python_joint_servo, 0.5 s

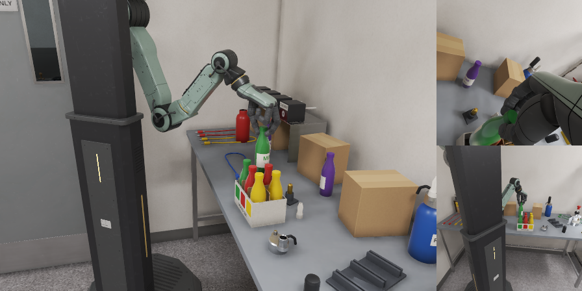R joints 101 17 120 6 -98 -7, 16 -544 277, 0 -5 -100, -2 -100 5, 14, tips 20 39 148, 31 72 150, 8 73 150, -14 52 67. Torso joints 757. Base. Camera -1008 -778 590, 88 34 -33, 36 -93 0
arm.servo_j([1.764, 0.301, 2.097, 0.110, -1.705, -0.120])
arm.gripper.move(0.014)
arm.move_thumb(0.020, 0.039, 0.148)
arm.move_index(0.031, 0.072, 0.150)
arm.move_middle(0.008, 0.073, 0.150)
arm.move_ring(-0.014, 0.052, 0.067)
torso.move(0.757)
base.move(0.000, 0.000, 0.000)

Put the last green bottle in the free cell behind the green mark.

arm.servo_j([1.762, 0.224, 2.035, 0.107, -1.565, -0.133])
arm.gripper.move(0.000)
arm.move_thumb(0.023, 0.063, 0.139)
arm.move_index(0.028, 0.059, 0.145)
arm.move_middle(0.007, 0.063, 0.145)
